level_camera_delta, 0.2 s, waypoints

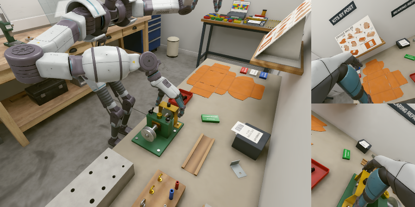R 68 550 651, 0 100 1, 84 1 -55, 110, tips 21 -7 154, 34 123 155, 9 123 155. L 293 194 1154, 0 100 0, -91 0 42, 119, tips 22 14 152, 30 -130 154, 6 -130 154. Base. Camera 656, 0 63 78, 100 0 0

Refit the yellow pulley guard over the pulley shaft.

R500492500500500500501t500500500i500500500m500501500 B500500500
